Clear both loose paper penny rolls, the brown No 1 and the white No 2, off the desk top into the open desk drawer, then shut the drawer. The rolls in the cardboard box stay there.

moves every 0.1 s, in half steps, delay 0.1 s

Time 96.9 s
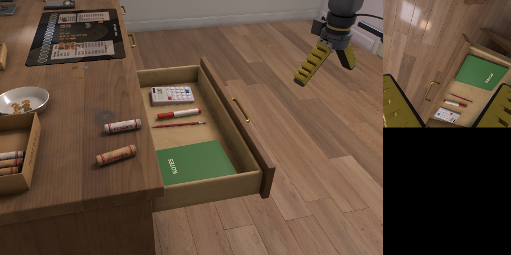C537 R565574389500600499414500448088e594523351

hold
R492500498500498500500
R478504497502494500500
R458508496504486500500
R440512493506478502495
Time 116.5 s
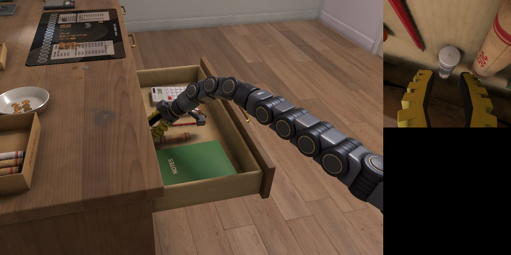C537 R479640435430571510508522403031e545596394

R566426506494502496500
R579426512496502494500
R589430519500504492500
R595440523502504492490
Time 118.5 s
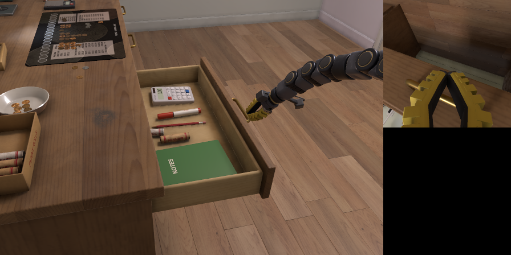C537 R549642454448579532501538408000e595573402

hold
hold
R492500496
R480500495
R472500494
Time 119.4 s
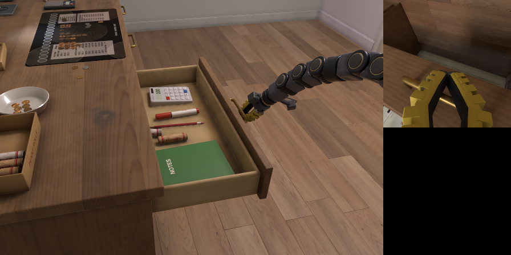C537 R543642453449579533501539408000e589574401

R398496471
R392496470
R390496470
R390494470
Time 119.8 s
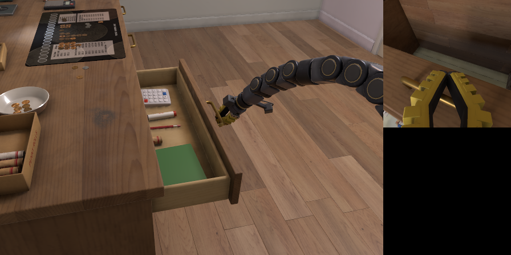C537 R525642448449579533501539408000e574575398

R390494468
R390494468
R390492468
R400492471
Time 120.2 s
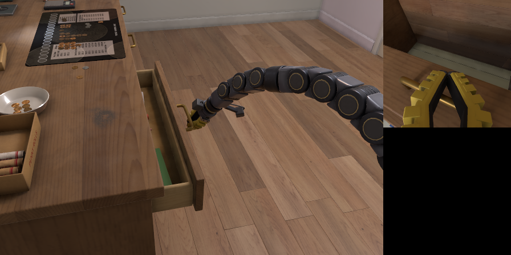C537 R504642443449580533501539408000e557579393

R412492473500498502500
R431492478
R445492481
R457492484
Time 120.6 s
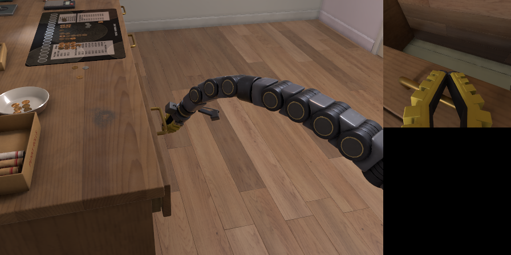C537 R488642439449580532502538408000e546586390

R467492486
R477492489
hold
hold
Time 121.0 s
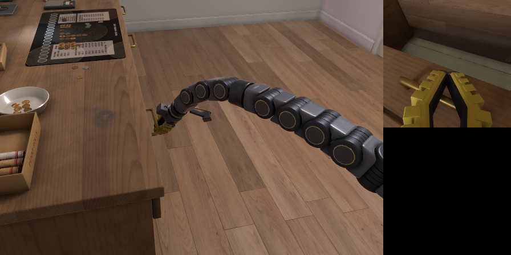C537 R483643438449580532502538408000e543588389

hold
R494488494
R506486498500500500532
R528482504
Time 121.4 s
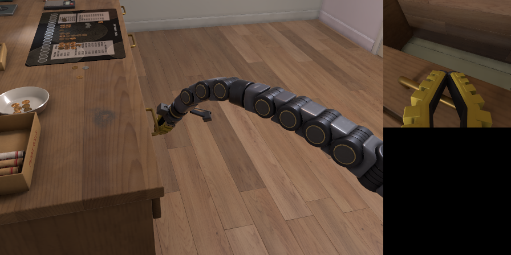C537 R484642438449580532502538408000e543588389

R551482513502500502540
R563488517500500500540
R559488515500500500540
R545492512500500498528
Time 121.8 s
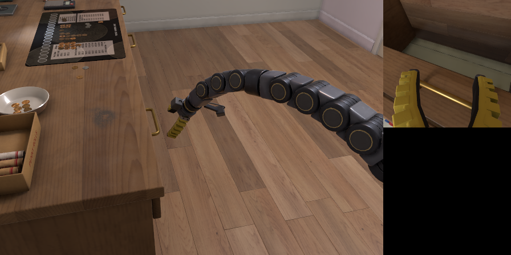C537 R494639440448579532501539408071e550580390

R530492508
hold
R504502500
R500502500
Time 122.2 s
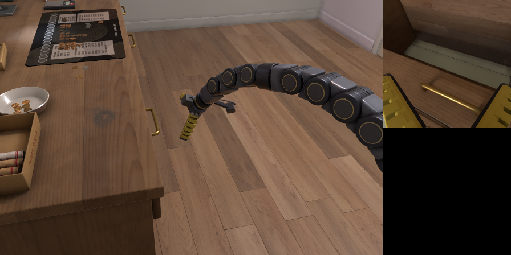C537 R499637442449579533502539408088e555577392

hold
hold
hold
hold
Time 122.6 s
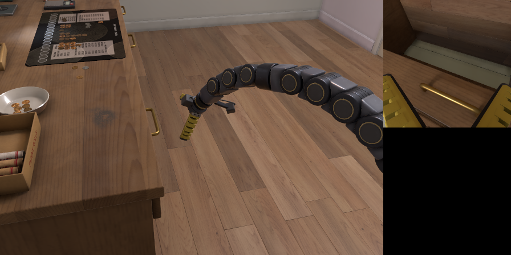C537 R499638442449579532502539408088e555577392

hold
hold
hold
hold
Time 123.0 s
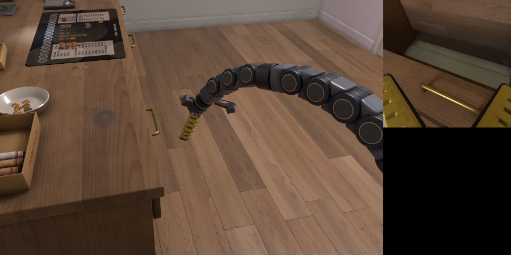C537 R499638442449579532502539408088e555577392

done
